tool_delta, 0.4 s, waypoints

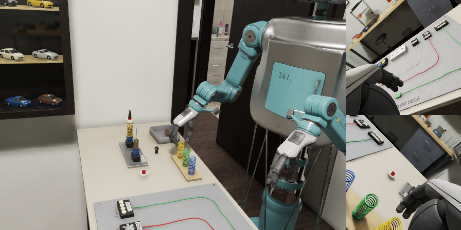R 69 554 1086, 1 100 0, -92 1 -39, 36, tips 15 21 124, 24 72 125, 7 72 125. L 349 472 743, 0 100 0, 77 0 64, 96, tips 15 12 123, 21 -106 124, 4 -106 125. Base. Camera 645, 2 38 93, 100 -6 0

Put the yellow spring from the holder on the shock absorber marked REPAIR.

R499499514500500500499t500500500i500499500m500500500 L500500500 B500500500
